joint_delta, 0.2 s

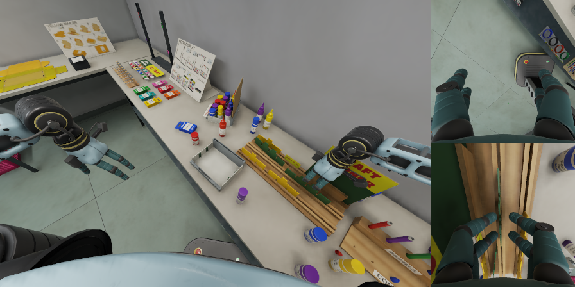R joints 108 73 -124 118 -93 73 85, 403 -309 97, 0 1 -100, -75 66 1, 18, tips 19 -17 132, 19 17 131, -19 17 131, -19 -17 131. L joints 87 107 -85 135 -88 91 -62, 299 387 181, 0 0 -100, 0 -100 0, 112, tips 19 66 131, 19 -66 131, -19 -66 131, -19 66 131. Torso joints 662. Base. Camera 127 11 596, 62 9 -78, 15 -99 0

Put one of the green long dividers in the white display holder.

R491503496500490492497501t500500500i500501499m500501499r500499499 B500500500
